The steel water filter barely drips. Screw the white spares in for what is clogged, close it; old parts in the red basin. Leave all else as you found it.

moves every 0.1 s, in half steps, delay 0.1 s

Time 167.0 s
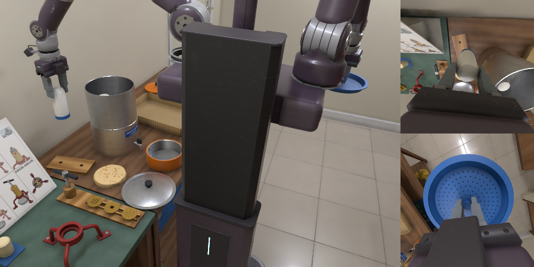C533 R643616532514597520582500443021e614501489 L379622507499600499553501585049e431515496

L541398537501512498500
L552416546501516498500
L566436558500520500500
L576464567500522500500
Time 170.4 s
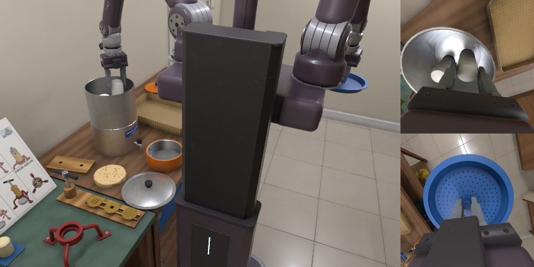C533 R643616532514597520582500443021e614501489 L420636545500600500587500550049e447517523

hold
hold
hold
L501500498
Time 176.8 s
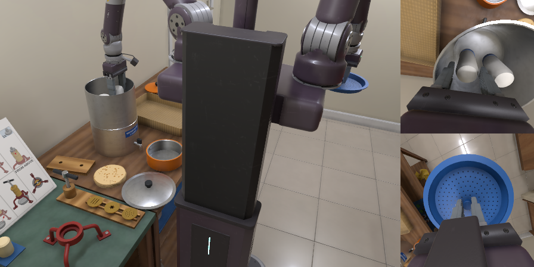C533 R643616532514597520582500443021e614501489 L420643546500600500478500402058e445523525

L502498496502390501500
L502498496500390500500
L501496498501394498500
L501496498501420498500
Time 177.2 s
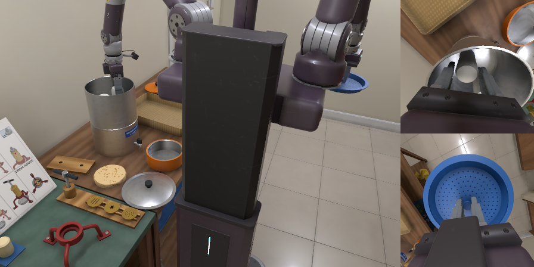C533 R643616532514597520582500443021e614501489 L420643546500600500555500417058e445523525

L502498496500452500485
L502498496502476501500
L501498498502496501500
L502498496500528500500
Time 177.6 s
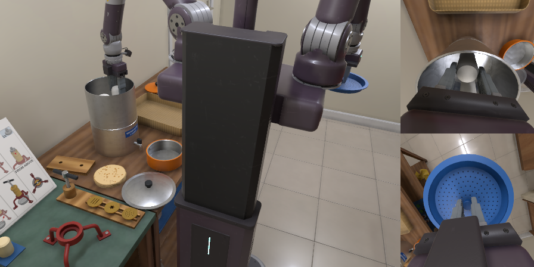C533 R643616532514597520582500443021e614501489 L420643546500600500579500438049e445523525

L502498496499560502500
L502498496499586502500
L502498496500602500490
L502498496500606500500
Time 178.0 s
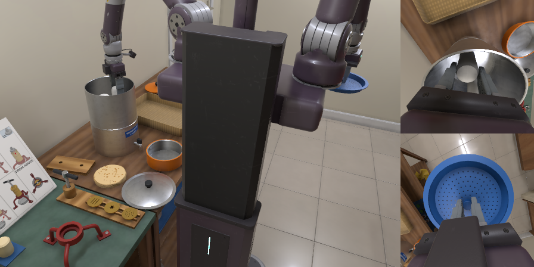C533 R643616532514597520582500443021e614501489 L420643546500600500541500409049e445523525

L502498496500606500500
L502498496499608502500
L502498496499608502500
L502498496499608502500
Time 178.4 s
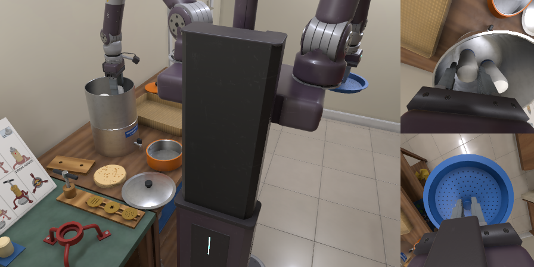C533 R643616532514597520582500443021e614501489 L420643546500600500464500407049e445523525

L502498496499608502500
L502498496499608502500
L502498496499608502500
L502498496499610502500
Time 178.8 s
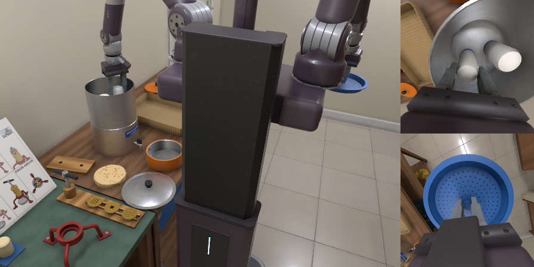C533 R643616532514597520582500443021e614501489 L420643546501600500413501451049e445523525

L502498496499610502500
L500498496499608502500
L500498496501608503500
L502498496500608504500
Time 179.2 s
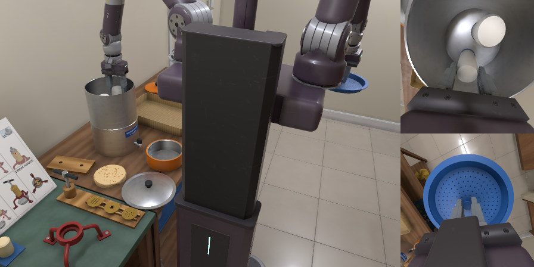C533 R643616532514597520582500443021e614501489 L420643546501600500407501538049e445523525

L502498496500608504500
L499498497501606503500
L499498497501608503500
L501498498501608503500
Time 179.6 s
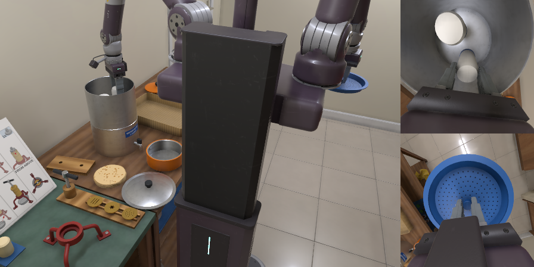C533 R643616532514597520582500443021e614501489 L420643546501600499453501588049e445523525

L501498498502602501500
L500498496502582501500
L502498496502554501500
L501498498502528501500
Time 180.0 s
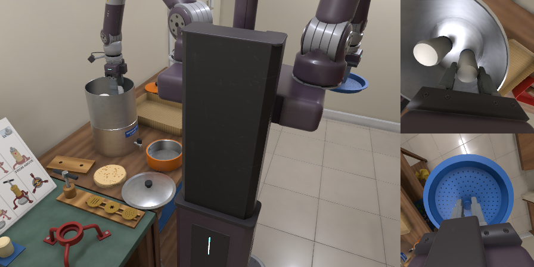C533 R643616532514597520582500443021e614501489 L420643546500600499527501596049e445523525

hold
hold
hold
L499498497502476501510
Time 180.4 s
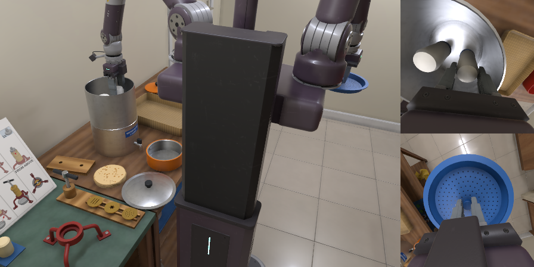C533 R643616532514597520582500443021e614501489 L420643546500600499534501594049e445523525

L499498497502450501509
L502498496502422501500
L502498496502402501500
L501496498503392499500
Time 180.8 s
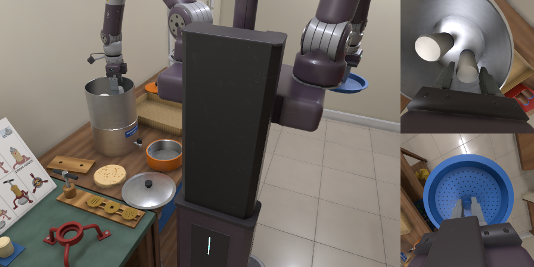C533 R643616532514597520582500443021e614501489 L420643545500600500492500600058e445523525

L501496498501390498500
L502498496501390498500
L502498496500388500500
L501498498500388500500
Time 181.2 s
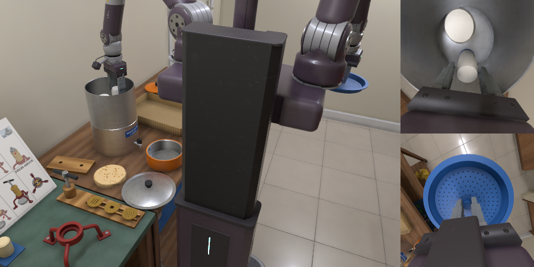C533 R643616532514597520582500443021e614501489 L420643545500600500422500563058e445523525

L501498498500390500500
L502498496501390498500
L502498496503390499500
L501498498502390501500
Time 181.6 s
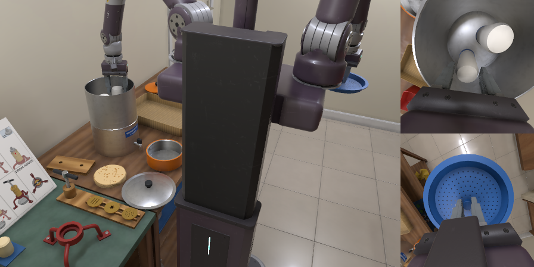C533 R643616532514597520582500443021e614501489 L420643546500600500403500477058e445523525

L501498498500390500500
L501496498501390498500
L502498496501390498500
L502498496501390498500
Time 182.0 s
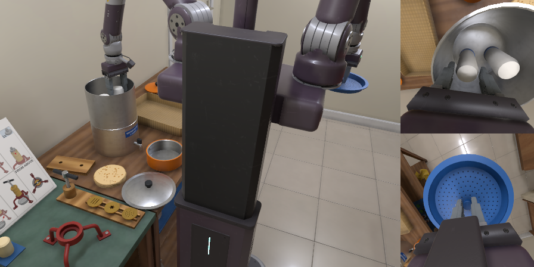C533 R643616532514597520582500443021e614501489 L420643546500600500450500414058e445523525

L501498498502390501500
L501498498502390501500
L502498496501390498500
L502498496501390498500
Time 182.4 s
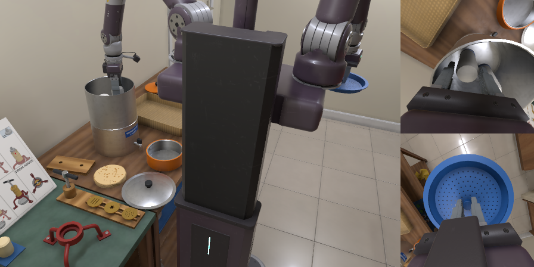C533 R643616532514597520582500443021e614501489 L420643546500600500528500404058e445523525

L501498498500394500500
L501498498500420500500
L501496498502452501485
L502498496502476501500
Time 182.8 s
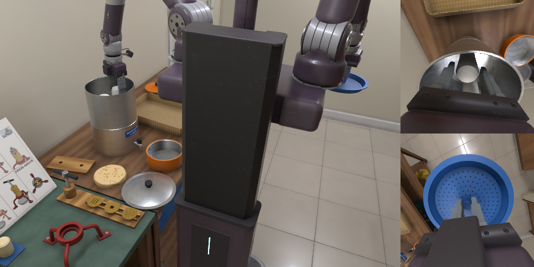C533 R643616532514597520582500443021e614501489 L420643546500600500577500436049e445523525

L502498496500494500500
L502498496500528500500
L502498496500562500492
L502498496500586500500
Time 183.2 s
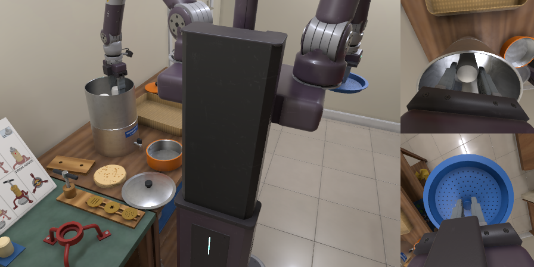C533 R643616532514597520582500443021e614501489 L420643546500600500564500423049e445523525

L502498496499600502500
L502498496499608502500
L502498496499608502500
L502498496499608502500
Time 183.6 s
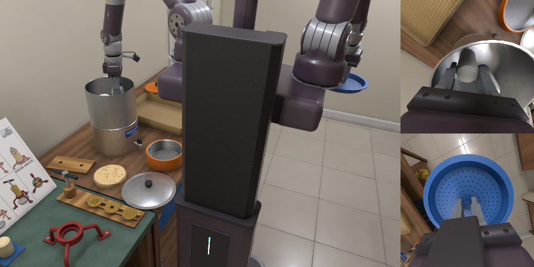C533 R643616532514597520582500443021e614501489 L420643546500600500493500400049e445523525

L502498496499608502500
L502498496499608502500
L502498496499608502500
L500498496499608502500
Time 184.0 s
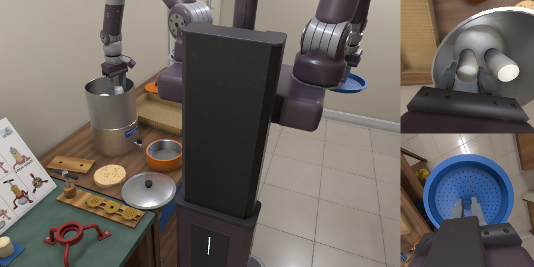C533 R643616532514597520582500443021e614501489 L420643546501600500424501435049e445523525

L500498496499608502500
L502498496498608504500
L502498496498608504500
L500498496498610504500
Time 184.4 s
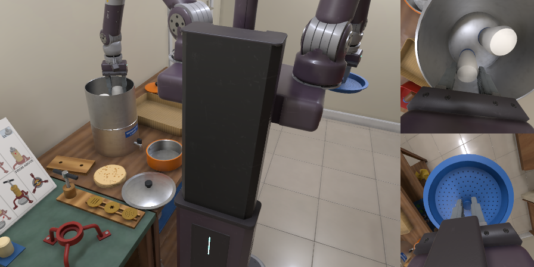C533 R643616532514597520582500443021e614501489 L420643546501600500400501508049e445523525

L500498496500610504500
L500498496500608504500
L500498496500608504500
L500498496501608503500
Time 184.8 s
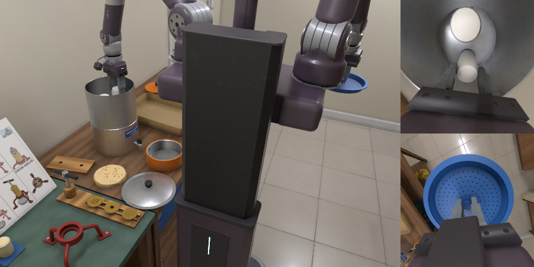C533 R643616532514597520582500443021e614501489 L421643546501600499437501577049e445523525

L500498496501608503500
L500498496501608503500
L499498497502604501500
L499498497502582501500
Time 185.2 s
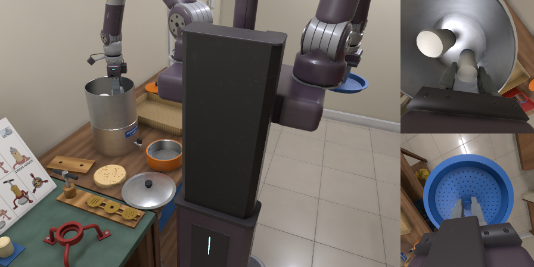C533 R643616532514597520582500443021e614501489 L420643546501600499510501600049e445523525

L499498497502554501500
L499498497502526501500
L499498497502508501500
hold
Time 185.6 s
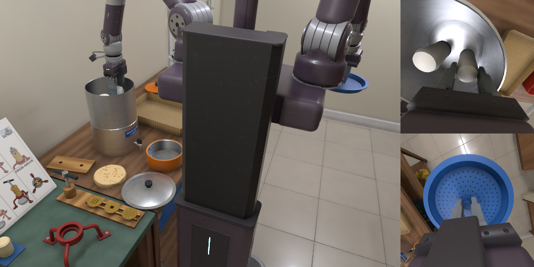C533 R643616532514597520582500443021e614501489 L420643546500600499534501594049e445523525

hold
L499498497502476501510
L499498497502450501509
L499498497502422501500
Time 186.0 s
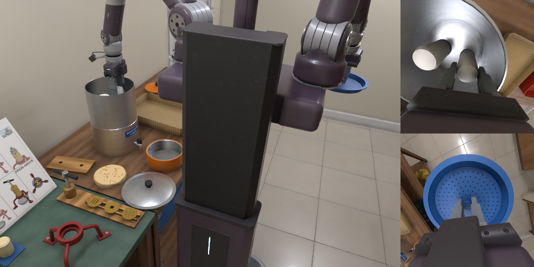C533 R643616532514597520582500443021e614501489 L420643546500600499518501598058e445523525

L502498496502400501500
L503496497502390501500
L503496499502390501500
L501498498501390498500
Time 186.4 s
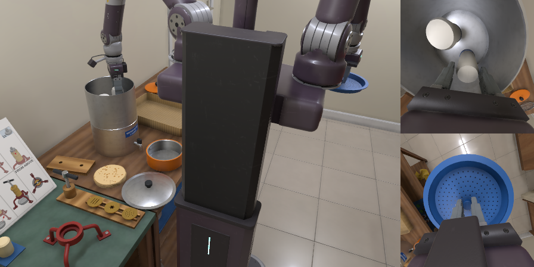C533 R643616532514597520582500443021e614501489 L420643546500600500445500583058e445523525

L499498497501390498500
L499498497500390500500
L501498498502390501500
L502498496503390499500
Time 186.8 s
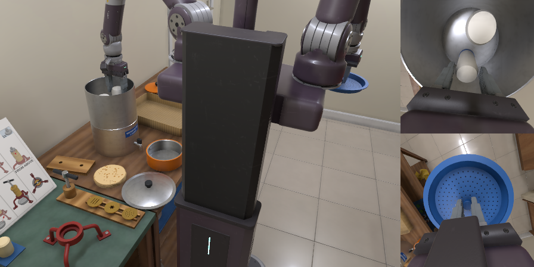C533 R643616532514597520582500443021e614501489 L420643546500600500402500518058e445523525

L502498496501390498500
L502498496501392498500
L501498498500390500500
L501498498500390500500
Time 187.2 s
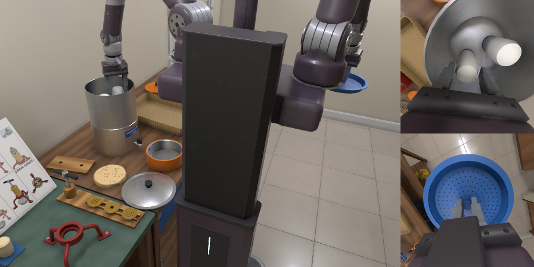C533 R643616532514597520582500443021e614501489 L420643545500600500414500449058e445523525

L501496498501390498500
L502496496503390499500
L502498496502388501500
L502498496500390500500
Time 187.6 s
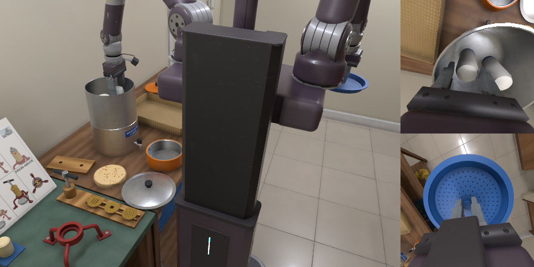C533 R643616532514597520582500443021e614501489 L420643546500600500488500401058e445523525

L501498498501390498500
L501498498503390499500
L502498496502390501500
L502498496500390500500
